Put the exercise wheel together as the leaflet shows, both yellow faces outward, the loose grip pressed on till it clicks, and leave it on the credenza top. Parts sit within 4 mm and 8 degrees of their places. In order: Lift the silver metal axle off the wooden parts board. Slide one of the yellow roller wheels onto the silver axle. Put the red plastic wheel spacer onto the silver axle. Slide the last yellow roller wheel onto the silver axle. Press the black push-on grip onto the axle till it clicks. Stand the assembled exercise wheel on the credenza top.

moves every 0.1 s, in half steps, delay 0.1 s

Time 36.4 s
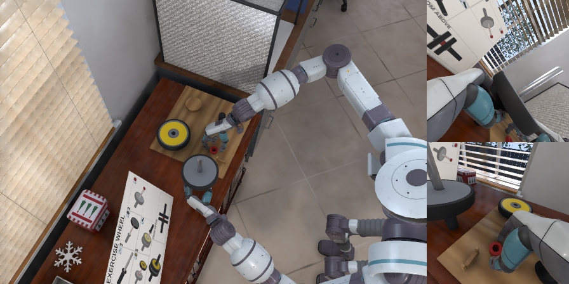C562 R509894449497593463402504519024t522528653i522591655m508554593e637814513 L492880406509498600600502491027t523466653i530419655m506418654e600919283

R502508496t500504500i501495500
hold
Rt500502500i500495500
R501508498t500503500i500495500
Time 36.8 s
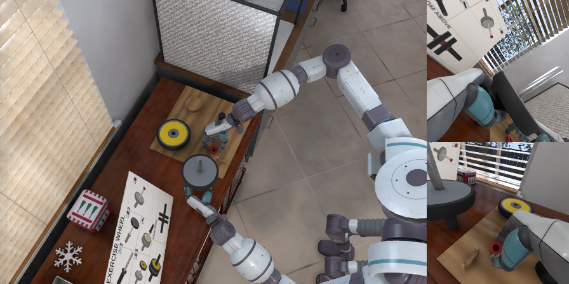C562 R509894449497593463402504519021t522530653i523589655m508554593e637814513 L492880406509498600600502491027t523466653i530419655m506418654e600919283

Ri500495500
Rt499503500i500494500
Rt499503500i500494500 Lt504462485m501512495
Rt499503500i500493499
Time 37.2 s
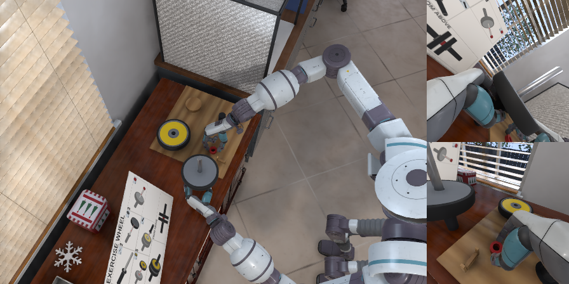C562 R508894449497593462402504519016t521533653i523586655m508554593e636814513 L492880406509498600600502491027t523466653i530419655m507418654e600919283

Rt500499500i500496499
R504508497t501513497i502483496m500500498
R503498499t503528491i505471490m500499496
R503484499t505538485i507462485 L500500500
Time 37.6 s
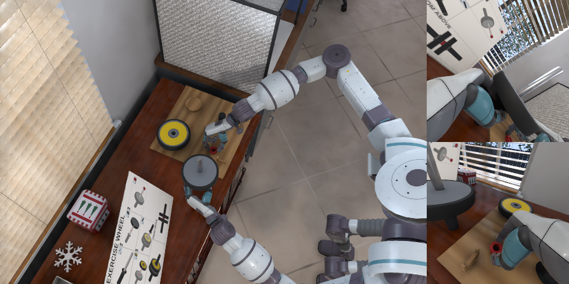C562 R509894449497593462402505519014t521534653i523582655m508554591e637814513 L492880406509498600600502491027t523466653i530419655m507419654e600919283

R500454496t505535487i506466487m500500496
R497428492498502499500t505529490i505472490m500500496
R495406488496502498500t504522494i503478494m500500496e503464499 L500500500499500502500
R494400486496504498500t504516496i499483495m500500496e496462495
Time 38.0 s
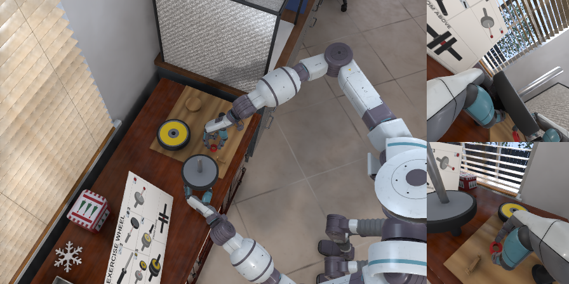C562 R508881447497592461402506520012t520535653i525582655m508554586e638810514 L492880406509499600600502491027t523466653i530419655m507419654e600919283

R492396480496504498500t505518495i501481494m500500496e494462495
R491398478497502496500m500500496e490466493
R489396474496502498500t504521494i503479494m500500496e486460488
R486400470495504497500t503517495i502483495
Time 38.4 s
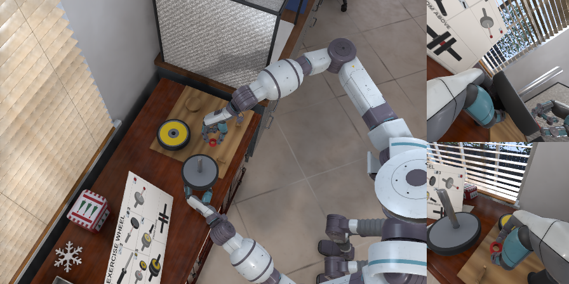C562 R506859443497591459403507522013t522535653i523582655m508554581e636802512 L492880406509499600600502491027t523466653i530419655m507419654e600919283

R486404466496504495500m500501498
R482402461495504497500m500502498
R480410456495506497500e467456476
R478414448493506496500e463454472
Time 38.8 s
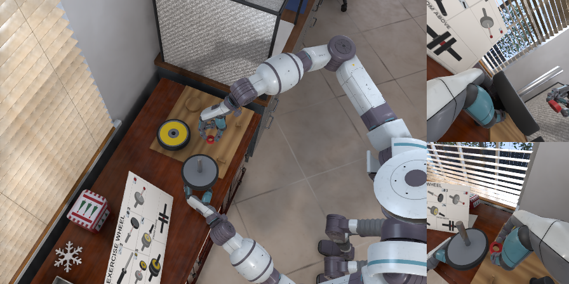C562 R503840435498590456404510525014t522534653i523582655m508556579e631795508 L492880406509499600600502491027t523466653i530419655m507419654e600919283

R473420439493506496500e455454465
R470436432494508495500t503520495i503481495
R466454426491510495500t503519495i503482495
R466478426489510494500t503520495i503481495
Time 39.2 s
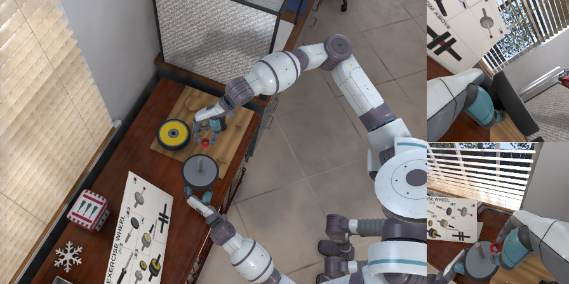C562 R497825421498587451406515530014t522534653i523582655m508556578e621786501 L492880406509499600600502491027t522466653i530419655m507418654e600919283

R473498443491508495500t503524493i504477493
R484506462494506499500t503527491i504473491e478490482
R493508483t503523493i503477493e492496494
Rt503517495i502483495e500500500
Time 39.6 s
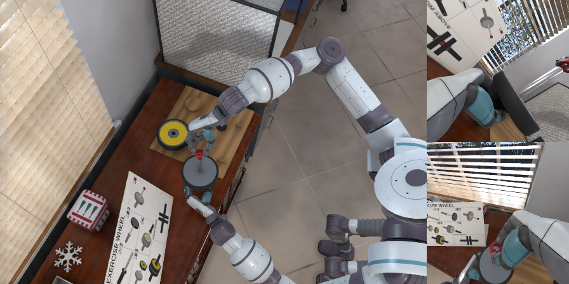C562 R493826412498585447408518533014t521535653i523582655m508556578e615785496 L492880406509499600600502491027t523466653i530419655m507418654e600919283

hold
hold
R500508500
R503518499502500501500
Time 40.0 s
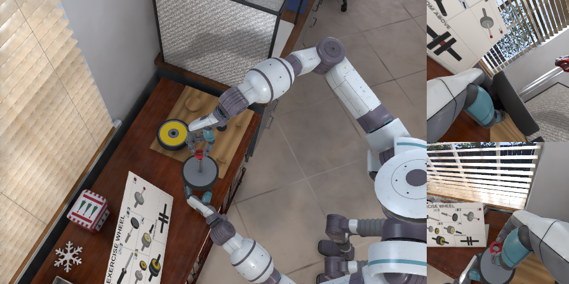C562 R493826412497585447407518533014t522534653i523582655m508556578e615785496 L492880406509499600600502491027t523466653i530419655m507418654e600919283

R503522499
R501518498
R503512495
R505506491
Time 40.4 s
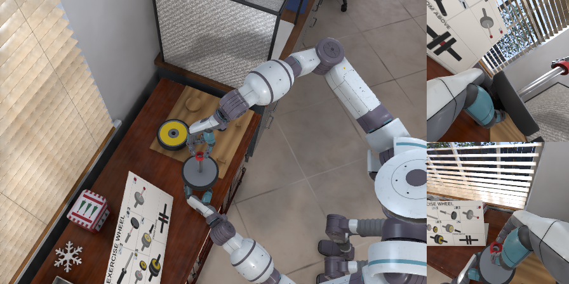C562 R493830411497585448407518533014t522534653i523582655m508556578e615787497 L492880406509499600600502491027t523466653i530419655m507418654e600919283

R504504493
R503504495
R501508498
R500508500
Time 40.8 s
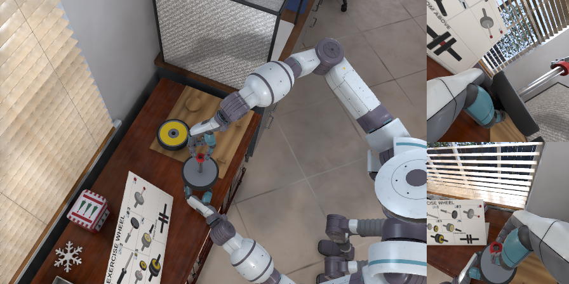C562 R494831410497585448407518534014t522534653i523582655m508556578e615787497 L492880406509499600600502491027t523466653i530419655m507418654e600919283

hold
R500502500
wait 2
R500500500507500504500
R501502498514500507500
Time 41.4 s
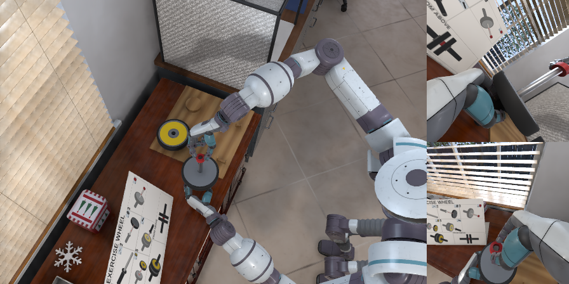C562 R494832410497585448407517534014t522534653i523582655m508556578e615787497 L492880406509499600600502491027t523466653i530419655m507418654e600919283

R501502494521500511500e498474490
R501506494523502512500
R502526496520502510500t502520495i503481495
R500550500513500505500t502518495i503483495
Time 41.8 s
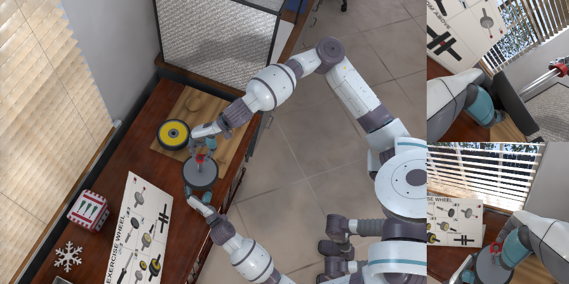C562 R494833410490591461407505536014t522534653i523582655m508556578e614783495 L492880406509499600600502491027t523466653i530419655m507418654e600919283

R497570501t502520495i503481495e489520499
R497576501502500501500t502518495i503483495e494524503
R498578499i502483495e492526503
R500574500
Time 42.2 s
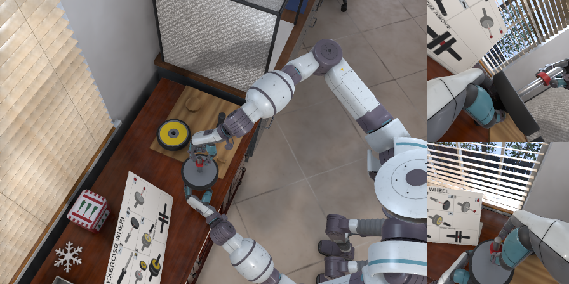C562 R494849410489593465407502536014t522534653i523582655m508556578e612788496 L492880406509499600600502491027t523466653i530419655m507418654e600919283

R497560501
R499548502
R499530502
R500518500
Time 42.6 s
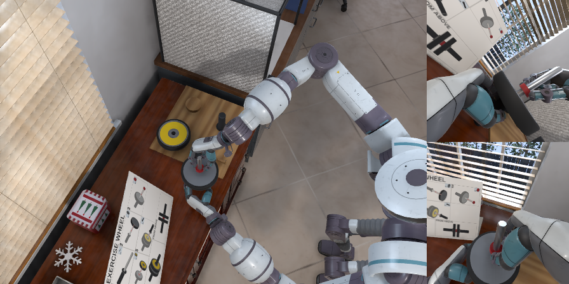C562 R493859410489593464407502536014t522534653i523582655m508556578e611793496 L492880406509499600600502491027t523466653i530419655m507419654e600918283

R500508500
hold
hold
Rt501514497i502487497
Rt500505499i500496499
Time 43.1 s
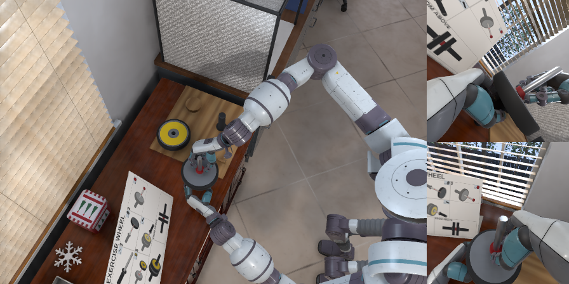C562 R493860410489593464407502536014t522534653i523582655m508556578e611794496 L492880406509499600600502491027t523466653i530419655m507418654e600918283

Rt500499500i500501500
hold
Ri500501500
Rt500499500
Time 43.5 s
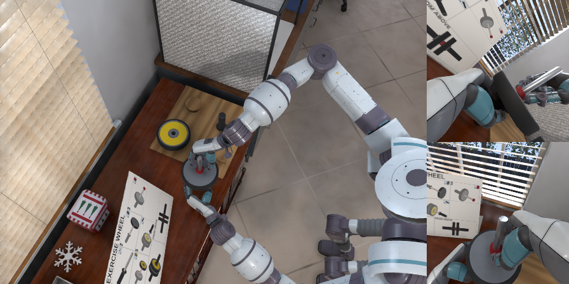C562 R493861410489593464407502536017t521532653i523584655m508556578e611794496 L492880406509499600600502491027t523466653i530419655m507418654e600918283

Rt500497500i499503500
Rt500493500i499506500m500499504
Rt500493500i499506500m500498508
Rm500498509
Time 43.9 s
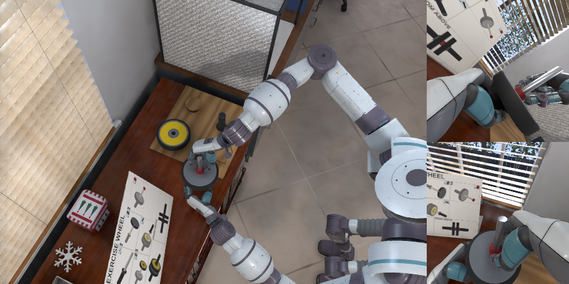C562 R493861410489593464407502536025t521526653i522589655m508555582e611794496 L492880406509499600600502491027t523466653i530419655m507418654e600918283

Rt500498500m500499509
Rm500501506
R499500502m500500503
R502492505m500501502
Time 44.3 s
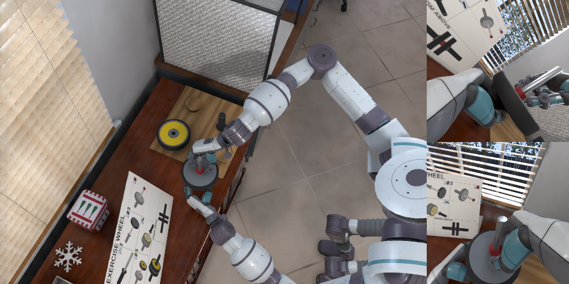C562 R493861410489593464407502536028t521524653i522591655m509554591e611794496 L492880406509499600600502491027t523466653i530419655m507418654e600918283

R504484513m500500502
R508470529e523482512
R508462545500502500500
R506464566500506500500
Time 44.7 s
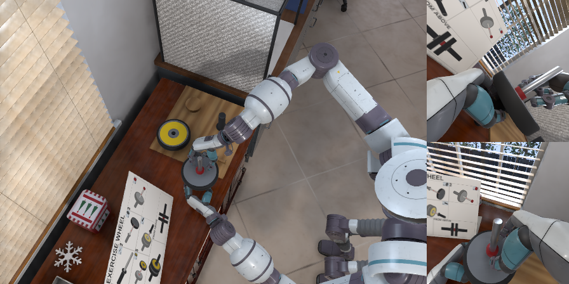C562 R494856414488593465407502536028t521524653i522591655m509554593e615791499 L492880406509499600600502491027t523466653i530419655m507419654e600919283

R501476581500510500500
R487492595501518498500e529498517
R474504594501524498500 L500500500
R459516587501528498500
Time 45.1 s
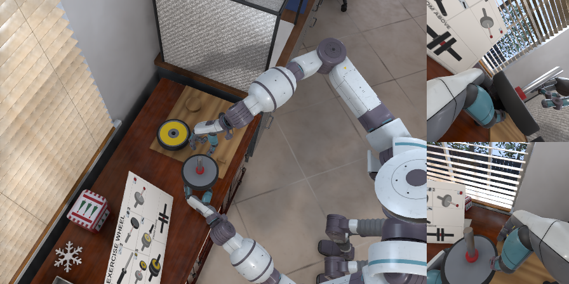C562 R492853434485593466412502547028t521524653i522591655m509554593e621792503 L493880406509499600600502491027t523466653i530419655m507418654e600919283

R448524583503530499500
R442534578503530499500e470510484
R439542570503528499500e462508478 Le502496501
R437548564502528501500e456510473
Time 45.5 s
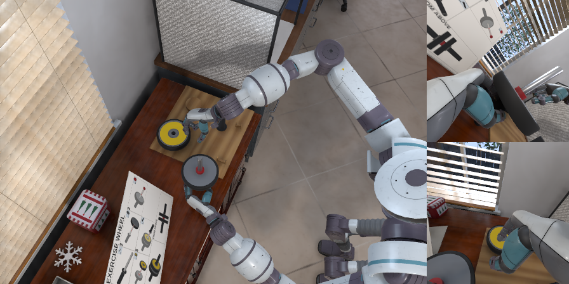C562 R482858449480593470422503562028t521524653i522591655m509554593e616794500 L492880406509499600600502491027t523466653i530419655m507418654e600918283

R437560560504530500500
R442558555504530502500
R452562549504528502500
R465548536502522501500
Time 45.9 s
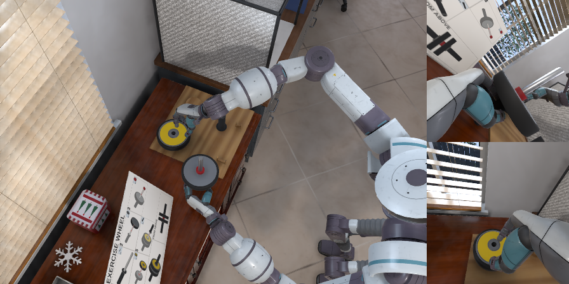C562 R470869461475594475436503576028t521524653i522591655m509554593e607799494 L492880406509499600600502491027t523466653i530419655m507418654e600919283

R479532523502516501500
R490516511
hold
hold
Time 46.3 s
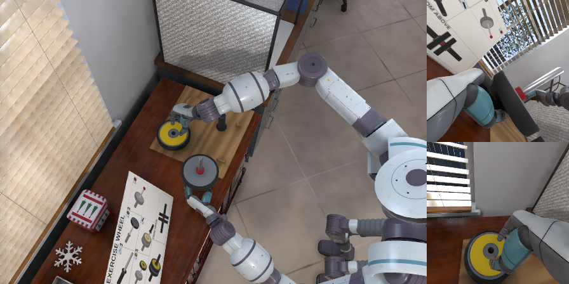C562 R466875466473594479443502582028t521524653i522591655m509554593e604802492 L492880406509499600600502491027t522466653i530419655m507418654e600919283

hold
Rt500498501i500504500m500501501
Rt500482502i500522498m499505513
Rt497459497i500540492m497534541
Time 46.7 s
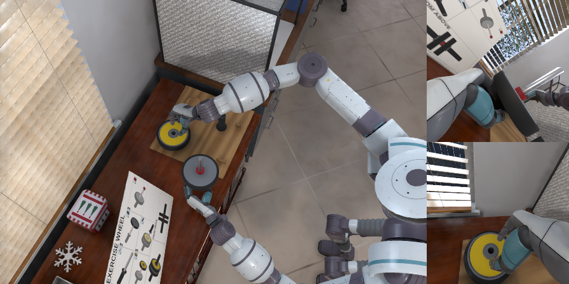C562 R466875466473594479443502582046t521514655i522604654m508556601e604802492 L492880406509499600600502491027t522466653i530419655m507418654e600919283

Rt498446485i505552483m496572543
Rt501450476i505542481m498594523
Rt501470480i507524487m500569501
Rt502487488i505514490
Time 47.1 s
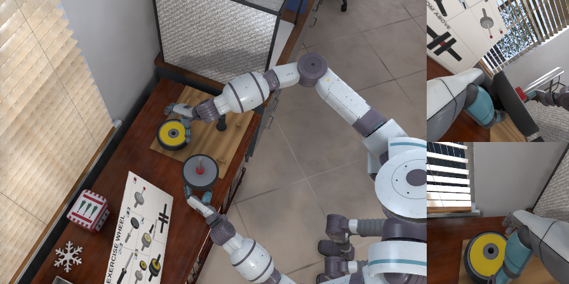C562 R466875466473594479443502582119t521458633i528653635m505651636e604802492 L492880406509499600600502491027t522466653i530419655m507418654e600919283

Rt501496495m501514494
hold
R499510502e499494497 L500500500499500497500
R501524503e496504498 Le499502502
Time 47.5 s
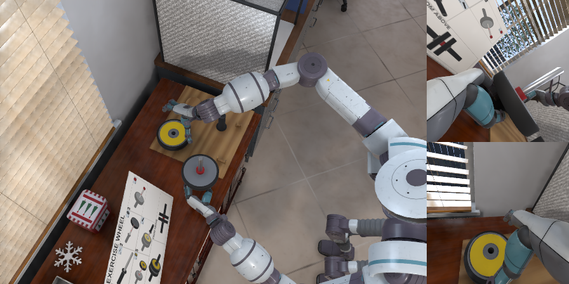C562 R466876466473594479443502582119t522456630i530659630m506660631e604801492 L492880406509499600600501491027t522466653i530419655m507418654e600918283

R501542503e494518499 L497500501499500497500
R503560504e496526500 L497502501499500497500
R499554502 L497500501
R499538502 L498500499501500498500
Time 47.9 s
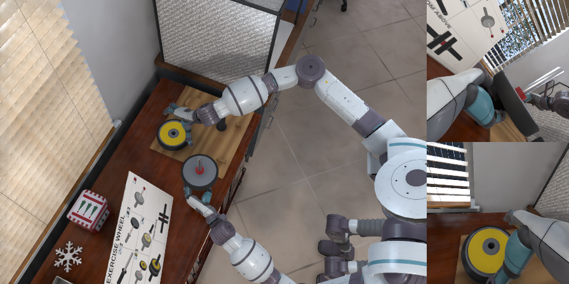C562 R466887467473594479443502582119t522456630i530659630m506660631e603805492 L492880406509499600600500491027t523466653i530419655m507418654e600918284

R501524498
L500500500
hold
hold
R500502500t499502502i500499502m500499502
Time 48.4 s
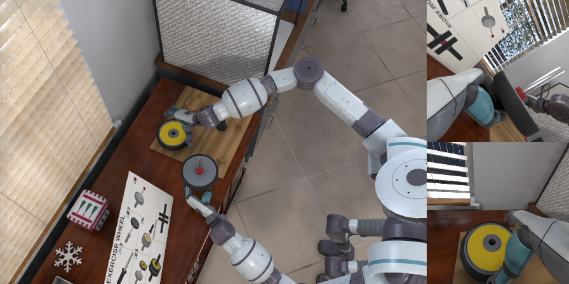C562 R466888467473594479443502582119t522456630i530659630m506660631e602807491 L492880406509499600600500491027t522466653i530419655m507418654e600918284

Rt500506504i500495505m500495505
hold
Rt500505504i500494505m500495505
Rt500503505i500495504m500495504
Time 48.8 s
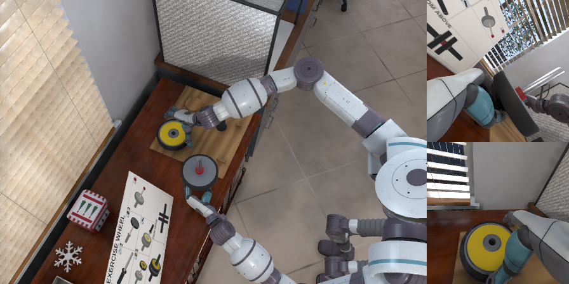C562 R466889467473594479443502582119t522461634i530654636m506655636e602807491 L492880406509499600600500491027t522466653i530419655m507418654e600918284

Rt500503505i500496504m500495504
Rt500503504i500496504m500495504
Rt500504503i500496504m500496504
Ri500495504m500496504
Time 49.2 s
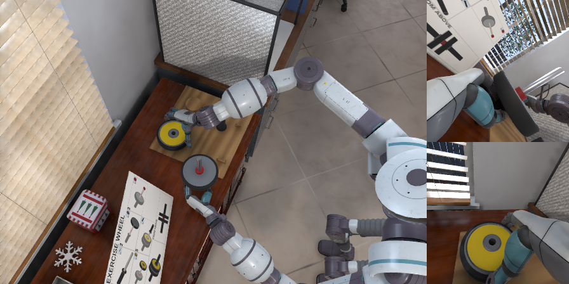C562 R466889467473594479443502582119t522465640i530649641m506649642e602807491 L492880406509499600600500491027t522466653i530419655m507418654e600918284

Rt500503501i500499500m500495504
R500502500t500502501m500495504
Rt500502501i500501499m500495504
Rm500495504
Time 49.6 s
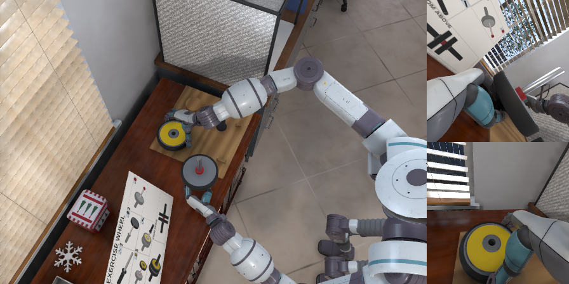C562 R466889467473594479443502582119t522469642i530648641m506643647e602807491 L492880406509499600600500491027t522466653i530419655m507418654e600918284

Rm500495503
Rt499502501m500494503
Rt500504503m500499500
Rt500505503m500501499
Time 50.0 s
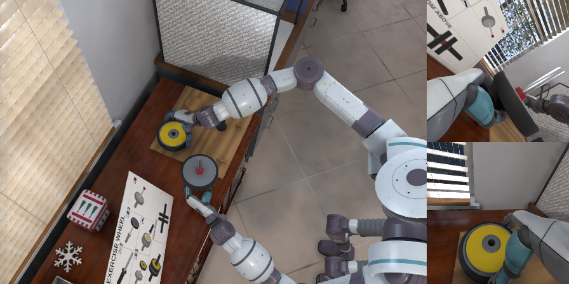C562 R466889467473594479443502582119t521471643i530649641m506638650e602807491 L492880406509499600600500491027t522466653i530419655m507418654e600918284

hold
Rt500510503i500493503m500494502
Rt501522506i499484506m500488503
Rt501535508i499477508m500483503
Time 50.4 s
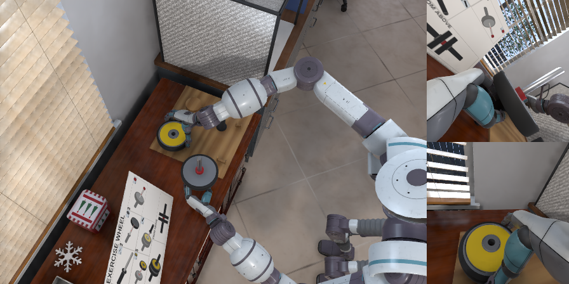C562 R466889467472594479443502582119t522476645i530645643m506638650e602807491 L492880406509499600600500491027t522466653i530419655m507418654e600918284

R500500500t501534508
R500490500t501534508m500485503
R501476498
R504446493498498499500
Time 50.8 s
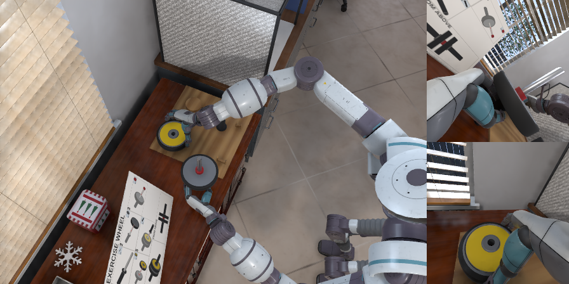C562 R466886466473594479443502582119t522477646i530644643m505637650e603806492 L492880406509499600600500491027t522466653i530419655m507418654e600918284

R506418488498496499500e516464508
R512396481497492501500e520448510
R517394475496490498500e520450508
R518390469495490497500e523452507
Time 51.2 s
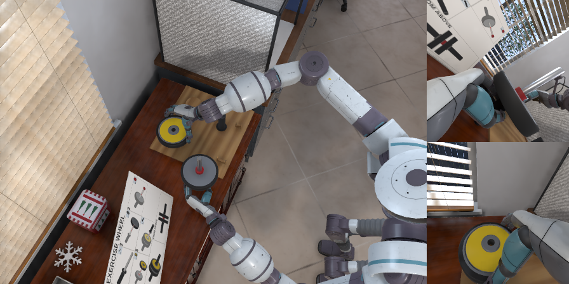C562 R468868463474594476439503579119t522477646i530644643m505637650e607798493 L492880406509499600600500491027t522466653i530419655m507418654e600919284

R522394462495490497500e523458507
R525398457494488499500e523460507
R528398451494488499500t499534507e521458504
R533410445493488496500e519464503
